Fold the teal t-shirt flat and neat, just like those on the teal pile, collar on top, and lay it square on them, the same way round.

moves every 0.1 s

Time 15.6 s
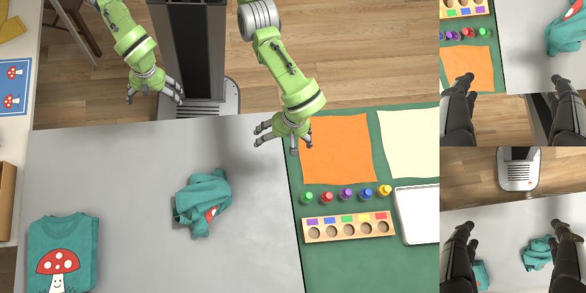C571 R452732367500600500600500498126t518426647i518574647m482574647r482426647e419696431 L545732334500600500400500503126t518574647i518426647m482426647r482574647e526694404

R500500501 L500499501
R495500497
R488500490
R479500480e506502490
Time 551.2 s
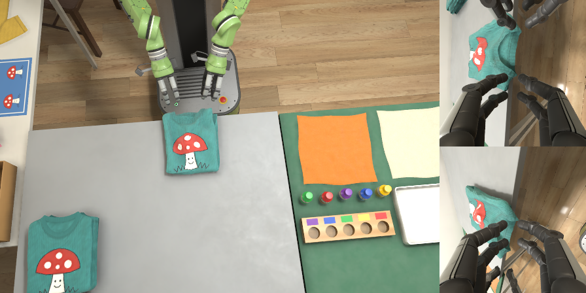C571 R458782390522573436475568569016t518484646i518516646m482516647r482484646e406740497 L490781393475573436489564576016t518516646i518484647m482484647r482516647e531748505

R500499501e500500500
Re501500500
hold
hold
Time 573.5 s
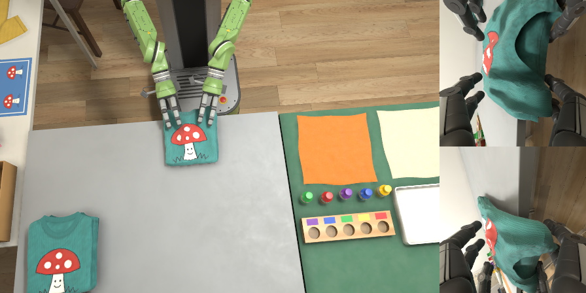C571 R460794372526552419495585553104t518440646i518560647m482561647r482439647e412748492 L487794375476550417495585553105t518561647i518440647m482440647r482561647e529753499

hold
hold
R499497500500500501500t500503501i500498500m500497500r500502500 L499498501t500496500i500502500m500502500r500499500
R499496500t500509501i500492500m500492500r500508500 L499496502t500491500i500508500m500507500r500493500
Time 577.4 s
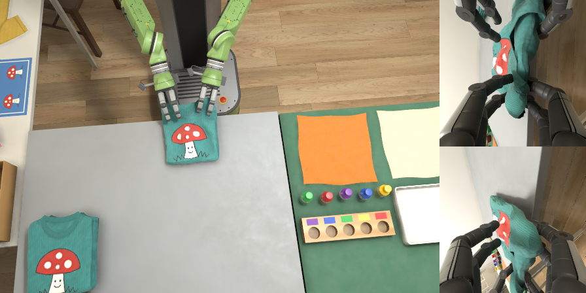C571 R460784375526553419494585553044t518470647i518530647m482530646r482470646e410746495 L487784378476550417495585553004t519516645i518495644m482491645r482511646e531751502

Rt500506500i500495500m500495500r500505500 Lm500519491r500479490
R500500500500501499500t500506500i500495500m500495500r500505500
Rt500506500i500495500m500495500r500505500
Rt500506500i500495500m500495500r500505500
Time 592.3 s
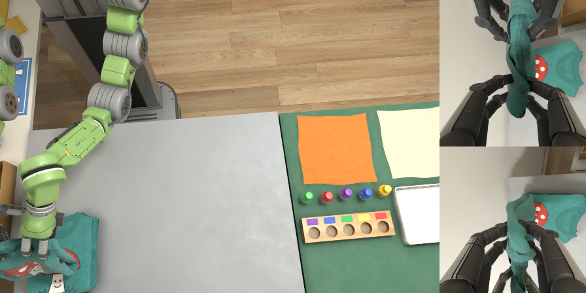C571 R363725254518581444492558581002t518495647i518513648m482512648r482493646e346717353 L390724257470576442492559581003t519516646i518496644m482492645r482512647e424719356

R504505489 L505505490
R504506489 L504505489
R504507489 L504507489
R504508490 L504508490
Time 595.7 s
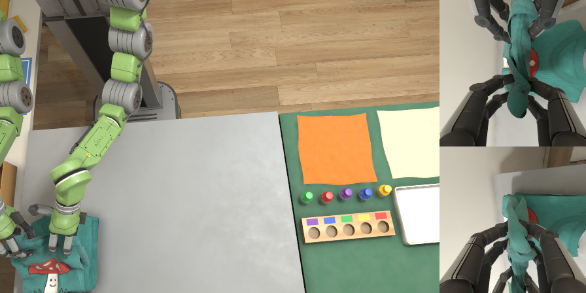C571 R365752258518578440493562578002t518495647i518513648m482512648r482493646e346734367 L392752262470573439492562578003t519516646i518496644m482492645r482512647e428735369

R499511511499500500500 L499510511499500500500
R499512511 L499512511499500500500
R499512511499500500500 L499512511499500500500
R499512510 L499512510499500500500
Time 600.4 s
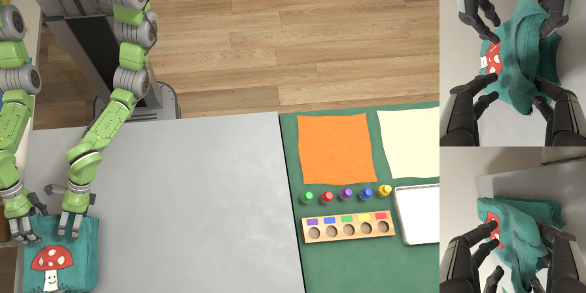C571 R363769272517574435493567574050t519467647i518533646m482533646r482467646e344744387 L390768276469569435493567574051t519534647i518467647m482467646r482534647e431747388

R499500511 L499500511
R500500510 L499500511
R500500510 L500501511
R499500511 L500500510
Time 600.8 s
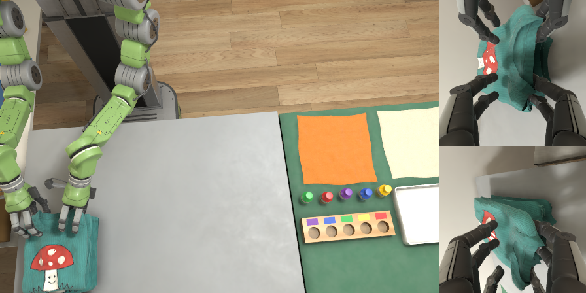C571 R362769276517574435493567574050t519467647i518533646m482533646r482467646e343745391 L389769280469569435493567574051t519534647i518467647m482467646r482534647e432748392

R499500511 L500500510
R499500510 L499500511
R499499510 L499500511
R499500511 L499499511
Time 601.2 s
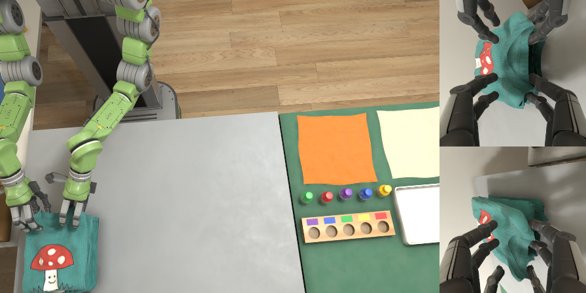C571 R362770281517574435493567574050t519467647i518533646m482533646r482467646e343746395 L389769285469569435493567574051t519534647i518467647m482467646r482534647e433749395

R499500511 L499499510
R499499510 L499500511
R499499510 L499499510
R500499511 L499499511
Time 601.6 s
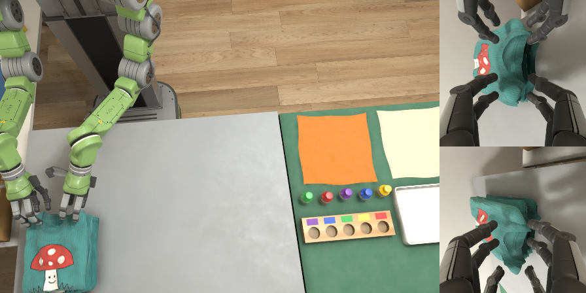C571 R361770285517574435493567574050t519467647i518533646m482533646r482467646e342746399 L388769289469569435493567574051t519534647i518467647m482467646r482534647e434749399

R500500511 L499499511
R499499511 L499499511
R499499510e499499505 L500500510e502505506
R499499508e499498508 L500499508
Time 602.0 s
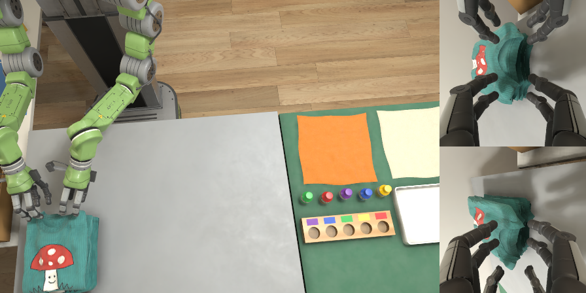C571 R361769290517574435493567574050t519467647i518533646m482533646r482467646e342746404 L388769293469569435493567574051t519534647i518467647m482467646r482534647e435750402

R500500507 L500499506
hold
L500500502
hold
hold
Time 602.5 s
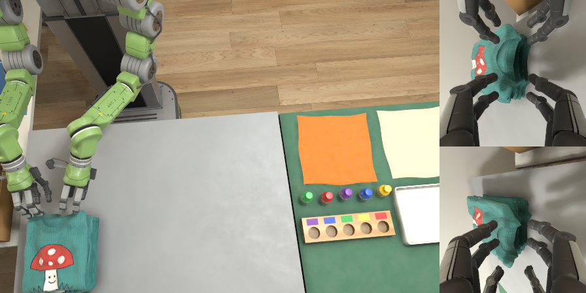C571 R361770291517574435493567574050t519467647i518533646m482533646r482467646e342745405 L388769295469569435493567574051t519534647i518467647m482467646r482534647e435750403

R499492500502500500500t500497500i500503500m500503500r500497500 L500493500502500500500t500503500i500497500m500497500r500503500
R499484500504500500500t500491500i500508500m500508500r500492500 L501485500504499500500t500508500i500492500m500491500r500508500
R498477497507499500500t500486500i500513500m500514500r500486500 L501477497507499500500t500513500i500487500m500486500r500513500
R498473495509499501500t500484500i500517500m500517500r500483500 L501473494509499501500t500516500i500483500m500483500r500517500
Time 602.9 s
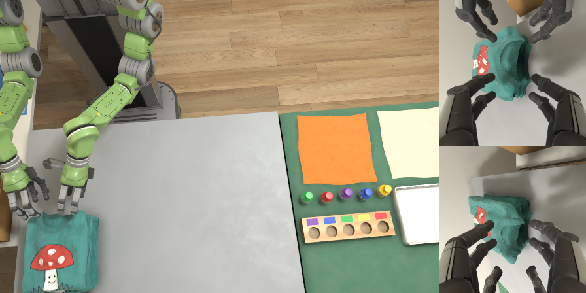C571 R360764291518578439493562578065t519459647i518540647m482540647r482460646e342743400 L388763294469573438492563578066t519541647i518460647m482459647r482540647e433748399

R499472492510499501500t500483500i500518500m500518500r500482500 L502472492511499501500t500517500i500482500m500482500r500518500
R500475491510499501500t500486500i500515500m500515500r500485500 L502475491511499500500t500514500i500485500m500485500r500515500
R500477488510500501500 L503477488510500500500
R500479486510500501500 L503479485510500500500
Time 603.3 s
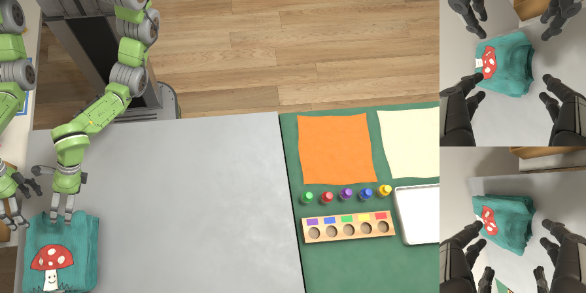C571 R360754287517586452491550586102t519440647i518559647m482559647r482441647e343736385 L389753290469581450491550586103t519560647i518441647m482440647r482559647e430741385

R501481481510500501500 L504481481510500500500
R502482477510500501500 L505483477510500501500e495476460
R502484473510500501500 L505485474510500501500
R502487472510500501500 L505487472510499500500
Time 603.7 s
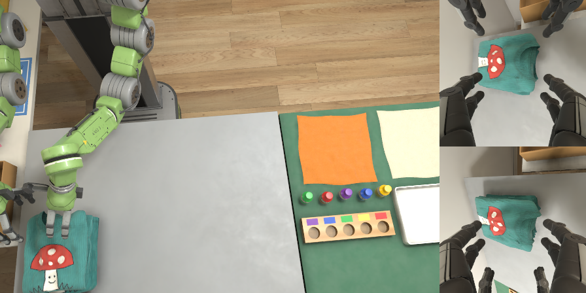C571 R360748279516592463490538592104t519439647i518560647m482561647r482440647e345725367 L390747282469587461491538592105t519561647i518440647m482439647r482560647e427730369

R502490476508500501500 L504489476508499500500
R502493483505500501500 L504492482505500501500
R501496492 L502496492502500501500
hold
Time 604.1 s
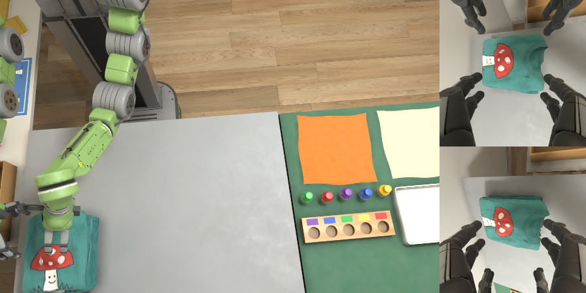C571 R361744269515595474490528596104t519439647i518560647m482561647r482440647e346717356 L392744272468590471490527596105t519561647i518440647m482439647r482560647e427721359

L501498502500500500500
R501499502500500500500
hold
L500501501
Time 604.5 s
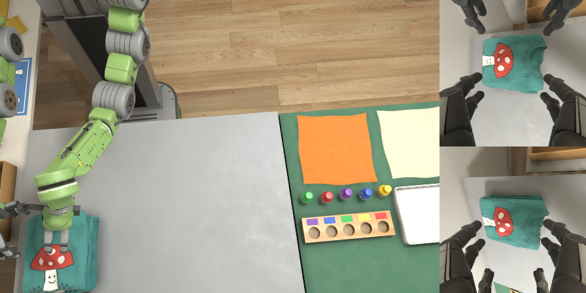C571 R361744269515595474490528596104t519439647i518560647m482561647r482440647e346717356 L392743272468590471490527596105t519561647i518440647m482439647r482560647e427721358

L500500501
hold
R500500501 L500500501
R500503499501500500500 L500503499501500500500
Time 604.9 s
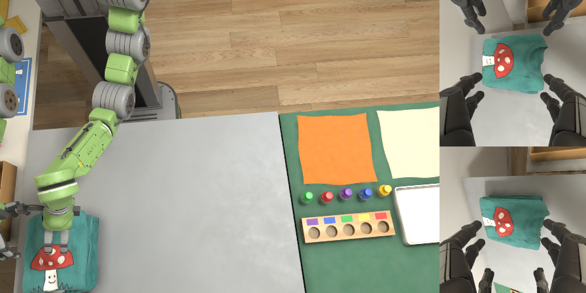C571 R361744269515595474490528596104t519439647i518560647m482561647r482440647e346717356 L392744272468590471490527596105t519561647i518440647m482439647r482560647e427721359

R501507496503500500500 L500507496503500499500
R501510493505500500500 L501510493505500499500
R501512492506500500500 L500512492505499500500
R501512492505500500500 L500513493505499500500
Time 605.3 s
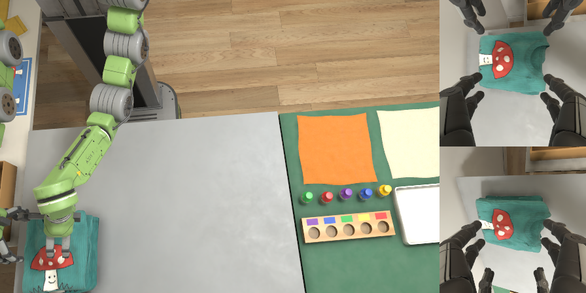C571 R361749266515597480490521597104t519439647i518560647m482561647r482440647e346715351 L391748269469592477490521597105t519561647i518440647m482439647r482560647e426718355

R502512494505500500500 L500512494505500499500
R501512495505500501500 L500511495505500499500
R501512495505500501500 L500512496505500500500
R501512495505500500500 L500513496505500500500
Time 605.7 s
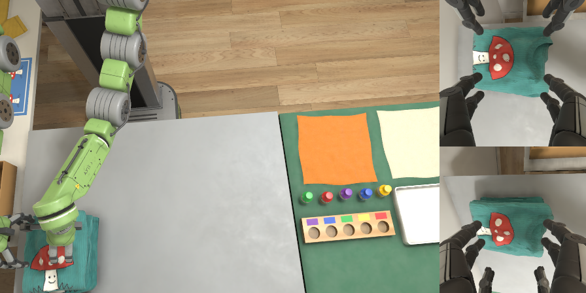C571 R361755263514598488490513599104t519439647i518560647m482561647r482440647e346712345 L391754267470594484490514599105t519561647i518440647m482439647r482560647e426715350

R502513495504500500500 L500514495505500500500
R501513494503500500500 L499514496504500499500
R501513495503500500500 L499513497503499499500
R501513496503501500500 L499513498502499499500
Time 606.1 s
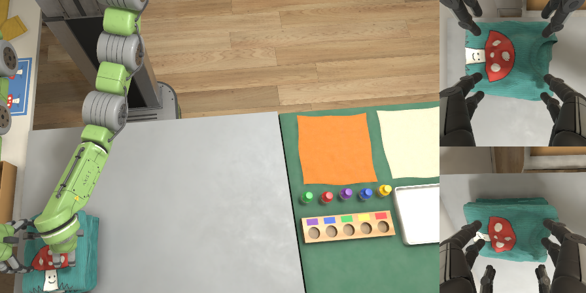C571 R362761260515599495490507599104t519439647i518560647m482561647r482440647e347710341 L391760264471595490490507599105t519561647i518440647m482439647r482560647e425711346

R502513497 L500513498502500500500
R502513498501500501500 L500513499502500500500
R501514500 L500514500
R500514501501500500500 L500514501
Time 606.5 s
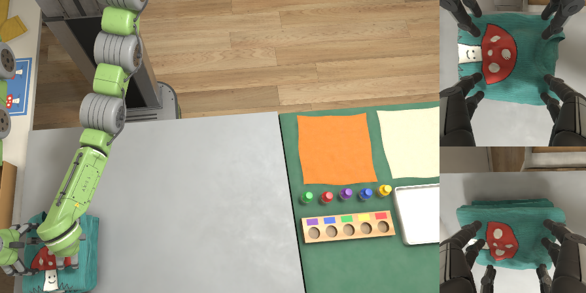C571 R362767259514599497490504599104t519439647i518560647m482561647r482440647e347710338 L390766263471596493489504599105t519561647i518440647m482439647r482560647e425710344

R500514502 L500514502500500500500
R500514501 L501514502
R500513501 L501513502
R501509501 L501510502
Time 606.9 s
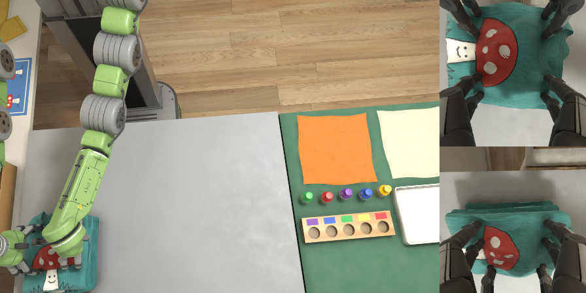C571 R362773259514599498490503599104t519439647i518560647m482561647r482440647e347712338 L390773263471596493489504599105t519561647i518440647m482439647r482561647e424711344

R501506502 L501506502
hold
Ri500501500
hold
Lr500500499
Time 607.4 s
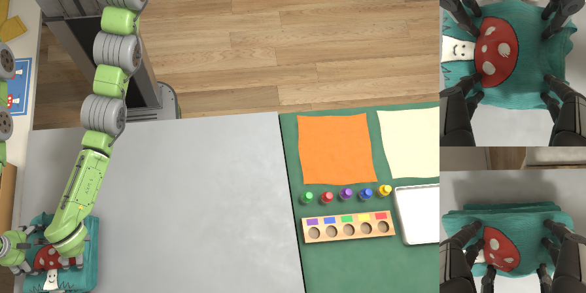C571 R362775259514599498490504599105t519439647i518561647m482561647r482440647e347713338 L391774263471596493489504599105t519561647i518440647m482439647r482560646e424711344

hold
Lr500501499
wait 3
Rt499499500
Lr500500501
Rt499500499i500501499
hold
Lm500500499
Rt501500500 Lr500499500
Rt501500501
hold
Ri500500501
hold
hold
Lm500500501
hold
hold
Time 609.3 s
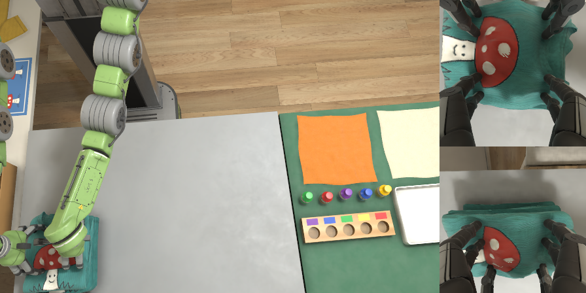C571 R362775259514599498490504599105t518439647i518561647m482561647r482440647e347713338 L391774263471596493489504599105t519561647i518440647m482439647r482560647e424711344

hold
Lr500501500
hold
hold
hold
Rt500500499i500500499
hold
hold
hold
Rt500500501i500500501
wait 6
Ri500500499 Lr500500499
Lm500499499
hold
hold
Lr500500501
R500500502 L500500502
R500501502 L500501502
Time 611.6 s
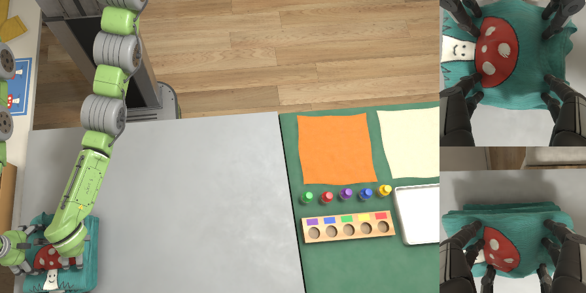C571 R362775259514599498490504599105t518439647i518560646m482561647r482440647e347713338 L390774263471596493489504599105t519561647i518440647m482439646r482561646e424711344

R500502501501500500500 L500502502501501500500
R501503501i500500501 L501502502m500500501
R501503502 L501503501501500500500
R501503502501499500500
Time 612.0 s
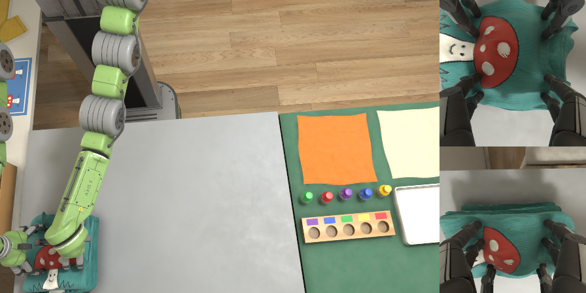C571 R362776259514599499490502599105t518439647i518560647m482561647r482440647e347713337 L390776263471596495490502599105t519561647i518440647m482439647r482561647e424710342

Ri500501500 L500502502
R500501501i500501500
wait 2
Rt500499499
Rr500499500
hold
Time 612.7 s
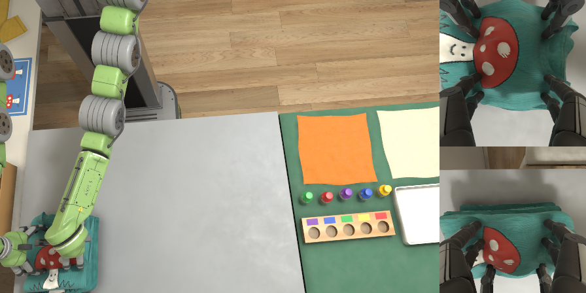C571 R362777259514599500489502599105t518439646i518561647m482561647r482440647e347712337 L390776263472596495490502599105t519561647i518440647m482439647r482561647e424710342

hold
R501497502i500501499 L501496502t499500499r500500499
R501493502m500500499 L501493502501500501500
R501489502 L501489502
R500486502500501500500t500500501 L501485502
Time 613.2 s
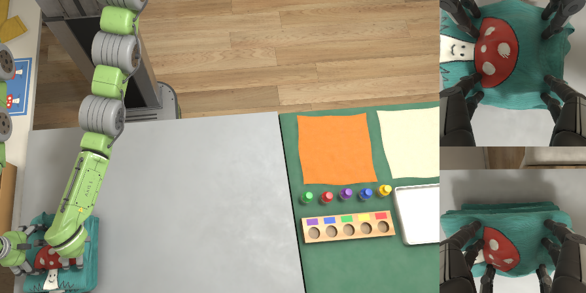C571 R362775259514599500489502599106t518439646i518561646m482560646r482439647e347712337 L390774263471596496490501599105t518561646i518440647m482439647r482561646e424709342

R500483501499501501500i500500501m500500501 L501484502t501500501r500500501
R500483502m500500501 L501483502499500500500
R501484502499500500500 L500483502
R501485502i500499500 L500485503499500500500
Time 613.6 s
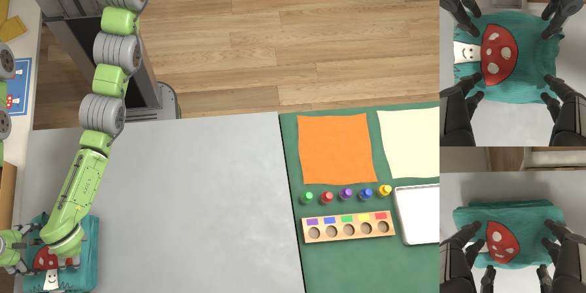C571 R362768259514599498490503599106t518439647i518562647m482561647r482439647e347710338 L391768263471596495490502599105t519561647i518440647m482439647r482561647e425708343

R500487502499500500500 L501487502
R500490501 L501491502
hold
hold
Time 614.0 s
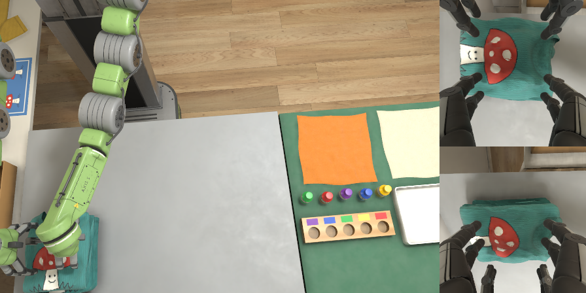C571 R362764259514599497490504599106t518439647i518561647m482561647r482439647e347709338 L391764264471596494490503599105t519561647i518440647m482439647r482561647e425707343

hold
R502496501t500505500i500495500m500495500r500505500 L502496503499500500500e501504502
R503493500499500500500t500511500i500489500m500490500r500511500 L504493504498500500500e502507504
R504491499498500501500t500511500i500489500m500489500r500512500 L506491504498500500500e503506505
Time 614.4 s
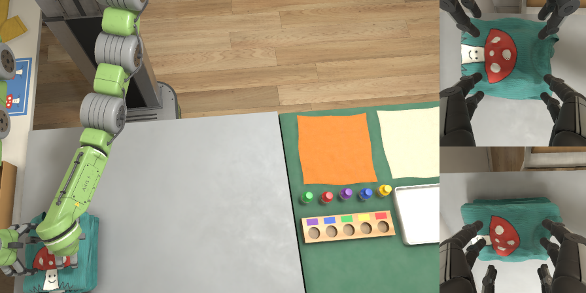C571 R363763259514599497490504599096t518444647i518556647m482556647r482444647e348709338 L391763264471595493490504599105t519561647i518440647m482439647r482561647e425710344

R506490498498500501500t500508500i500489500m500489500r500512500 L507490505498500501500e504505504
R507491496498499501500t500505500i500488500m500489500r500512500 L509490506497500501500
R507492495497499501500t500504500i500488500m500489500r500512500 L510490506497500500500
R507495496498500502500t500505500i500495500m500490500r500505500 L510490506498500500500
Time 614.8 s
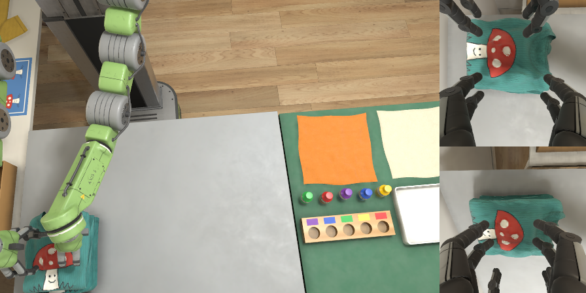C571 R365760256512599494489507599072t518453647i518541647m482542647r482458647e349707337 L395759265470595489490508599105t519561647i518440647m482439647r482561647e427713348

R507497495t500507500i500495500m500495500r500505500 L510491506498500500500
R508498494500500502500t500508500i500496500m500496500r500504500 L510492506
R509500494500500502500t500501499i500494499m500494499r500506499 L510493506
R509500493501500503500t500512498i500478496m500478496r500522496 L511493506500500500500
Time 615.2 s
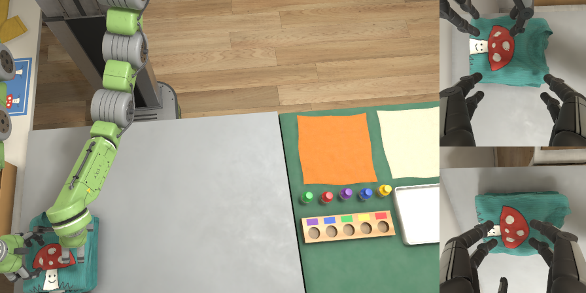C571 R368759254510599494489507599060t518460647i518537647m482537647r482463647e352704334 L398756267470595487490510599105t519561647i518440647m482439647r482561647e429715350

R509500493501500503500t500504500i500499500m500501500r500501500 L511494507499500500500
R508499494i500505501m500506501r500495501 L509495506
R506500497500501501500 L507497505
hold
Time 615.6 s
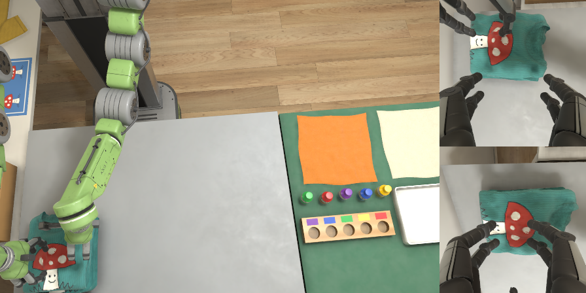C571 R372760250506600495490505599053t518465647i518534647m482534647r482466646e355699330 L403754269470594486490511599105t519561647i518440647m482439647r482561647e431716352

R501499501 L501499502
hold
R500499502
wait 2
R499499503
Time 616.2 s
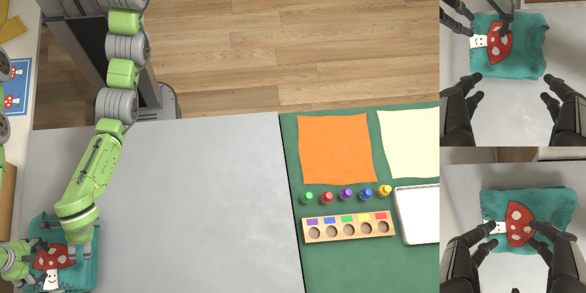C571 R372760250506600495490505599054t518465647i518535647m482535647r482465647e355699330 L403754269470595487490511599105t519561647i518440647m482439647r482561647e431716352

hold
hold
hold
R501501502t500495500i500506500m500505500r500494500
R503503502t500490500i500510500m500509500r500490500
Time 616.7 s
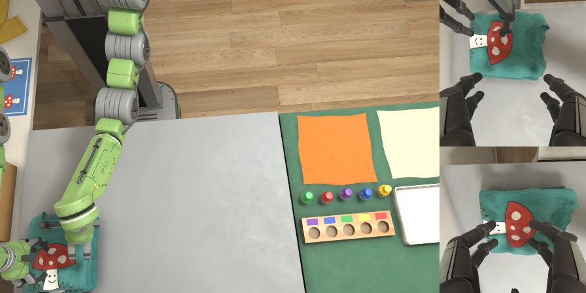C571 R372760250506600495490505599057t518464647i518536647m482536647r482464647e355699330 L403754269470595487490511599105t519561647i518440647m482439647r482561647e431716352

R505505502
R505507502500499501500t500495500i500505500r500495500
R504509502
R504508502
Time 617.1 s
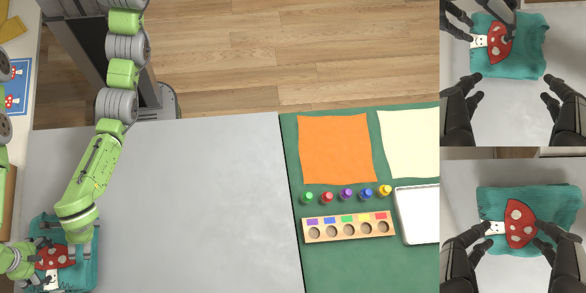C571 R373763250506600496489505599073t518455647i518545647m482544647r482456647e356699329 L403754269470595487490511599105t519561647i518440647m482439647r482561647e431716352

R503508502m500501500
R501509502
R500509502
R499509502
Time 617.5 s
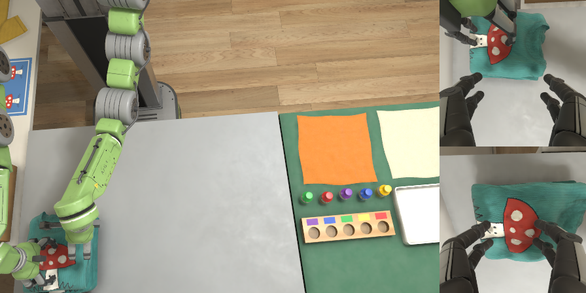C571 R374768250505600496489505599073t518455647i518545647m482545647r482455647e356700329 L403754269470595487490511599105t519561647i518440647m482439647r482561647e431716352

R500509502
R500509503
R500509503
R499509503
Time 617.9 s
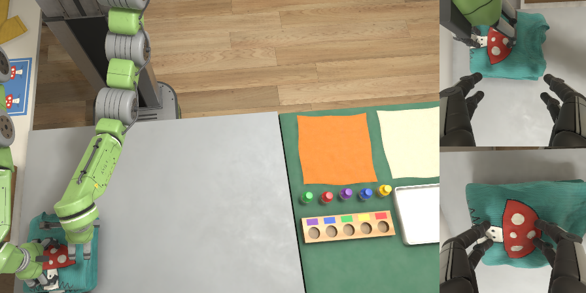C571 R374772250506600496489505599073t518455647i518545647m482545647r482455647e357701329 L403754269470595487490511599105t519561647i518440647m482439647r482561647e431716352

R499509502
R500509502
R500507503
R500506503
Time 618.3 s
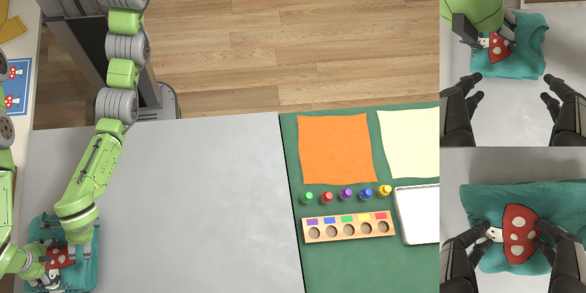C571 R374776250506600496489505599073t518455647i518545647m482545647r482455647e357701328 L403754269470595487490511599105t519561647i518440647m482439647r482561647e431716352

hold
Rm500501500
hold
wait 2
R499495503r500499500 L500497501
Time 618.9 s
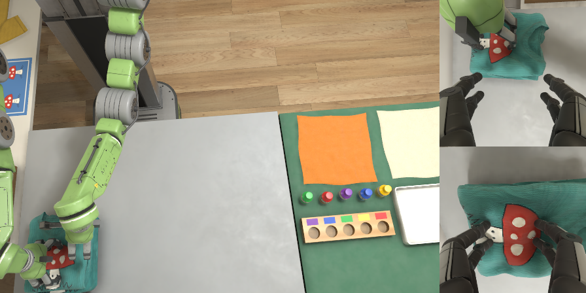C571 R374777250506600495489505599073t518455647i518545647m482545647r482455647e357701328 L403754269470595487490511599105t519561647i518440647m482439647r482561647e431716352

R499490504i500501500 L499496501
R499484504500501500500 L499494500
R499479504499501500500 L498493501
R499475504 L498492502499500500500
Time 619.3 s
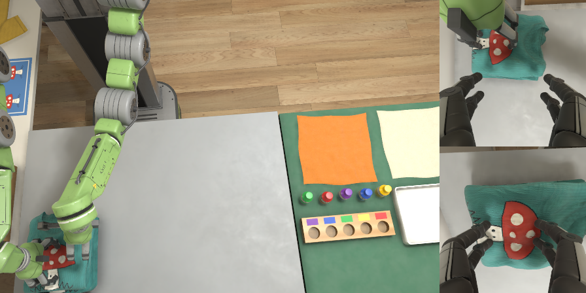C571 R374771250506600495490506599074t518455647i518545647m482545647r482455647e356702330 L402752269470595487490511599105t519561647i518440647m482439647r482561647e431715351

R498476506499500499500 L498493504498500500500
R498476506498500498500 L498493505498500500500
R497478507498500498500 L497493505498500500500
R496479507498500499500 L497494504498500500500
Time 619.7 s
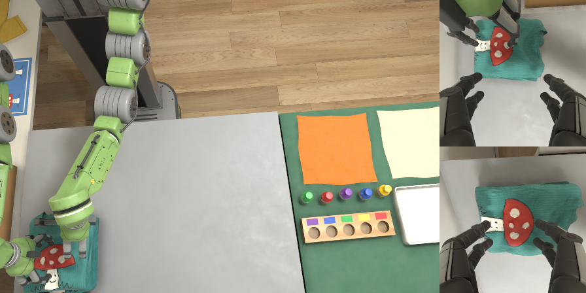C571 R373762252508599492490509599074t518455647i518545647m482545647r482455647e355705333 L401749270470594484490514599105t519561647i518440647m482439647r482561647e430715353

R496481507497500499500e496499507 L497493504498500500500e499501500
R495482509497500499500 L497493504497500500500e499505501
R494482511496500499500 L497493505497500500500
R493484513496499498500 L496494506497500500500
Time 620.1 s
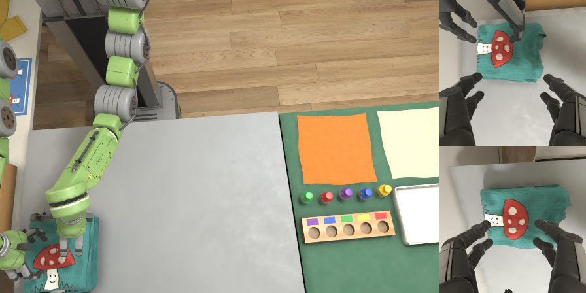C571 R371754255509599487490514599074t518455647i518545647m482545647r482455647e353707339 L400747271471594481490517598105t519561647i518440647m482439647r482561647e430717355

R492484514497499498500 L495492505497500500500
R491485515497500499500 L495493505497500500500
R490485516496500499500 L495492504497500500500
R490486518496500498500 L495494505497500500500
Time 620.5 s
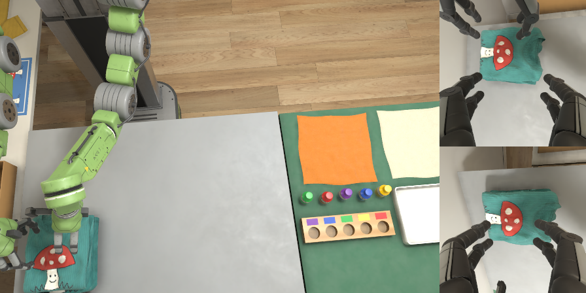C571 R368748260511598482490519598074t518455647i518545647m482545647r482455647e350711346 L398744273470593477490521597105t519561647i518440647m482439647r482561647e429718357

R489486519497500499500 L494493505497501500500
R488488521497500499500 L494492506497501500500
R488489521497499499500 L494493506497500500500
R489492518497500499500 L495495505
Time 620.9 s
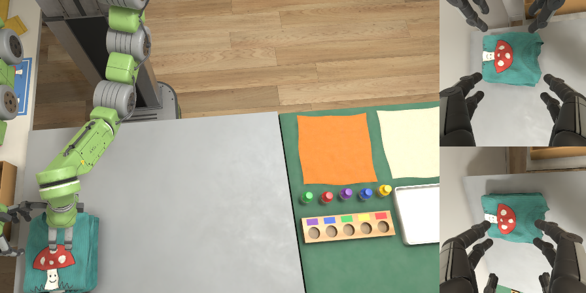C571 R362742269514596475490526596074t518455647i518545647m482545647r482455647e347715354 L395741275470591472490526596105t519561647i518440647m482439647r482561647e428720359

R492494513498500499500 L496496503498500500500
R497497507 L498498502
R500499503
hold
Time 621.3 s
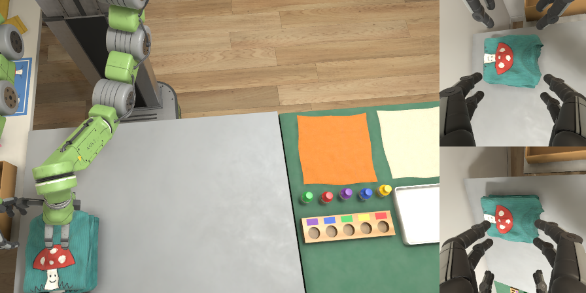C571 R360741272515595474491528596074t518455647i518545647m482545647r482455647e346716357 L394740275471591471490528596105t519561647i518440647m482439647r482561647e427720360

hold
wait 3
R500499501
hold
hold
